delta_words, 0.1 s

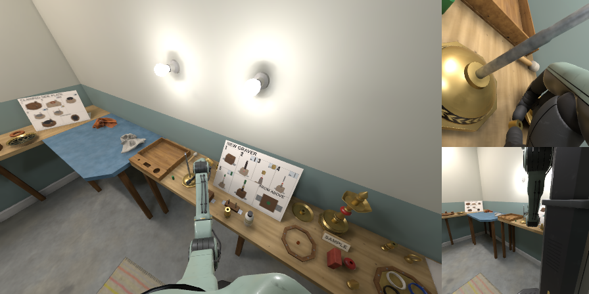R -111 761 633, 26 94 21, -47 -7 88, 2, tips 22 39 128, 25 68 130, 8 52 77, -13 50 69. Base. Head -48 40. Camera 784, 0 64 77, 100 0 0

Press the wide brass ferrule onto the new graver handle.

R right 11 up 35 near 17 tipaway 0 close 2t501504498i501496498m500502498r500501499 B500500500
